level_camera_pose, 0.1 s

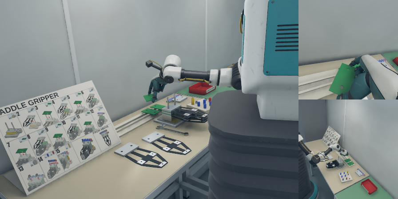R -18 423 1257, -36 93 -7, -20 -1 98, 58, tips 15 -2 124, 15 98 125, 7 45 62, -10 43 56, -22 42 50. Base. Camera 1394, -2 33 94, 100 7 0
R496606564464593493480499598058t500500500i500500500m500500500r500500500l500500500 B500500500

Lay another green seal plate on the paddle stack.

R504600561460592505512500599043t500514501i500485502
